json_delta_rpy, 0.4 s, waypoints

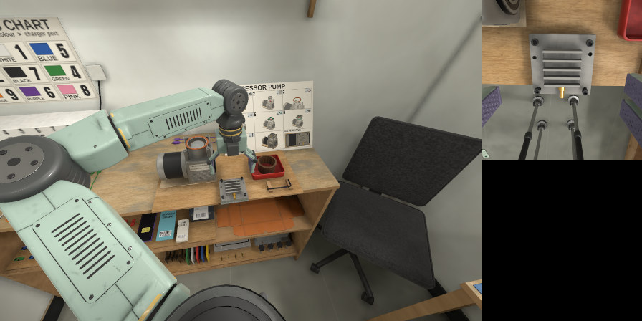R 660 -72 124, 0 1 -100, -3 -100 -1, 114. Base. Head -11 42. Camera 238 -16 553, 72 -15 -67, -20 -98 0

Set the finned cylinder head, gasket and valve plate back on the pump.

{"arm": {"position": {"x": -1.3, "y": 0.1, "z": -104.6}, "rotation": {"roll": -0.2, "pitch": -0.3, "yaw": -0.2}}}
